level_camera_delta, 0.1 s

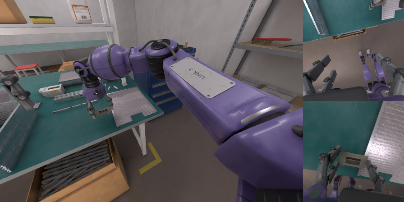R -282 397 432, -1 100 1, 87 0 48, 85. L -351 162 149, 0 100 0, 87 0 49, 128. Camera 464, 0 61 79, 100 0 0

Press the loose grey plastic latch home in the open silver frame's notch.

R553493513499500499495 L500500500500500500500
